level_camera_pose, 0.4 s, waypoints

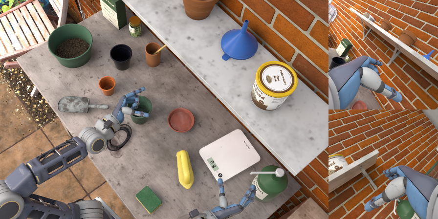R 242 1129 315, 25 -10 96, 93 -23 -27, 81, tips 13 -10 103, 18 89 104, 3 90 105, -11 90 102. L -47 1130 602, 99 -4 15, 15 3 -99, 61, tips 13 11 103, 13 -89 104, 5 -36 63, -9 -34 55. Camera 1528, 2 89 45, 100 -2 0
R561782329525490596593477473081t500500500i500500500m500500500r500500500 L488782400599496515515503401061t500500500i500500500m500500500r500500500

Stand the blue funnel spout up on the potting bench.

R560780329526490596593477473081 L488781401599496515515503401061i501500500m500500499r500500501
